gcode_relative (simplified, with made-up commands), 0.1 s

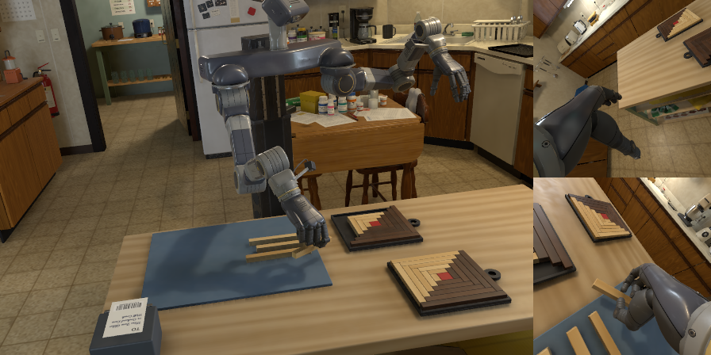R 668 -246 58, -1 4 -100, 97 22 0, 4, tips 18 33 106, 19 59 108, 7 44 66, -10 41 60, -21 40 54. L 392 432 284, 0 0 -100, -100 0 0, 96, tips 15 12 123, 21 -106 124, 4 -106 125, -13 -107 122, -28 -104 102. Base. Camera 1614 -761 696, -85 36 -38, 42 90 -8

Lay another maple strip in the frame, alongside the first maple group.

T1 G91 G1 X-10.0 Y14.7 Z0.3 A0.1 B-0.1 C5.7 S0.3
